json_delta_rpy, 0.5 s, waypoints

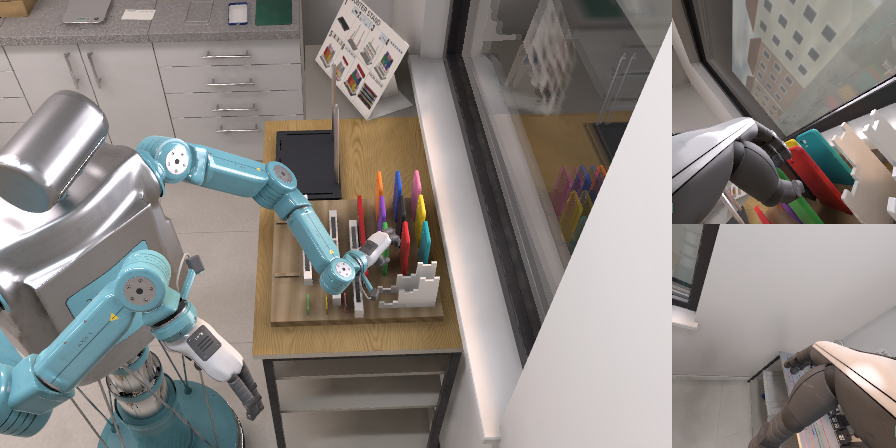R 538 -73 580, 0 0 -100, 100 0 0, 96, tips 15 -12 123, 21 106 124, 4 106 125. L 410 590 163, 4 62 -78, 5 -79 -62, 33, tips 15 -23 124, 21 -70 125, 4 -70 125. Base. Camera 957 -337 1466, -41 52 -75, 79 61 0

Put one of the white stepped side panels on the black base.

{"right": {"position": {"x": 0.0, "y": -0.1, "z": 0.0}}, "left": {"position": {"x": 31.2, "y": -2.2, "z": -30.0}, "rotation": {"roll": -23.2, "pitch": -18.2, "yaw": 22.8}, "thumb": {"thumb_x": 0.1, "thumb_y": 0.7, "thumb_z": 0.1}, "index": {"index_x": 0.0, "index_y": -0.1, "index_z": 0.0}, "middle": {"middle_x": 0.0, "middle_y": -0.7, "middle_z": 0.0}}, "base": {"forward": -0.2, "left": 0.2, "turn_left": 0.0}}
